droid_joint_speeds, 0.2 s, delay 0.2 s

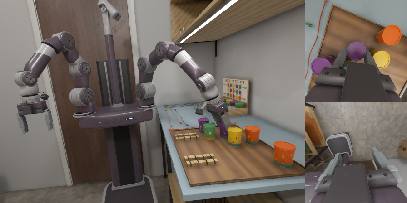R joints 35 -8 23 122 0 43 -35, 275 -340 129, 0 0 -100, 0 -100 0, 94. L joints 33 13 44 77 -34 38 86, 395 502 69, -2 40 -91, 100 5 0, 55. Torso joints 604. Base. Camera 1031 80 347, -97 15 -20, 17 98 -8

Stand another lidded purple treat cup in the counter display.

[0.00, 0.00, 0.00, 0.00, 0.00, 0.00, -0.01, 0.00, 0.00, -0.07, -0.06, 0.03, 0.07, 0.08, -0.09, 0.44, 0.001, 0.000, 0.000, 0.00]
